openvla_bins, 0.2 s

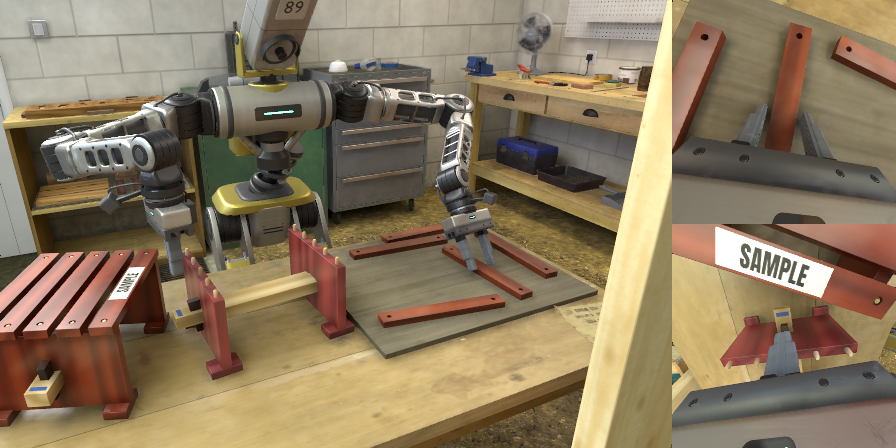R -279 75 890, 4 93 37, -55 -29 78, 0. L 340 91 1191, 28 94 -17, -89 19 -42, 46. Base. Camera 580, -2 -92 -38

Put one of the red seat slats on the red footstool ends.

113 119 121 112 106 133 0 128 130 129 128 128 128 28 128 128 128
